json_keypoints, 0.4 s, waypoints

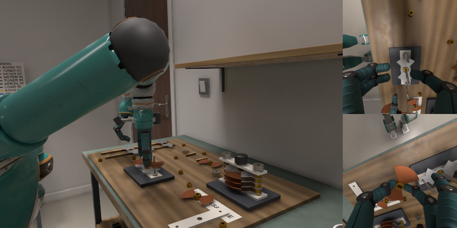R 420 -144 117, 0 1 -100, 34 94 0, 44, tips 0 -16 145, 12 75 147, -12 15 147. L 453 31 132, 1 0 -100, 100 -9 1, 37, tips 0 28 130, 12 -26 131, -12 -26 131. Base. Camera 162 -779 346, 47 87 -15, 87 -48 -4
{"right": {"points": [419.9, -144.4, 236.6, 408.6, -173.8, 116.4, 430.6, -113.9, 116.7], "thumb": [0.0, -16.3, 145.5], "index": [11.5, 74.5, 146.7], "middle": [-11.5, 14.8, 147.4]}, "left": {"points": [451.8, 31.5, 251.9, 480.8, 28.4, 132.2, 424.5, 33.8, 131.7], "thumb": [0.0, 27.8, 129.5], "index": [11.5, -25.8, 131.1], "middle": [-11.5, -25.9, 130.9]}, "base": [0.0, 0.0, 0.000]}

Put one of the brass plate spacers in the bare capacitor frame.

{"right": {"points": [447.8, -77.7, 272.6, 451.8, -100.7, 152.4, 443.7, -52.5, 152.8], "thumb": [0.0, -12.9, 144.2], "index": [11.5, 73.7, 146.9], "middle": [-11.5, 10.0, 145.8]}, "left": {"points": [417.6, 118.9, 237.8, 442.2, 112.4, 117.1, 386.6, 126.2, 118.6], "thumb": [0.0, 27.6, 129.6], "index": [11.5, -25.4, 131.0], "middle": [-11.5, -25.6, 130.9]}, "base": [0.1, 0.3, 0.000]}
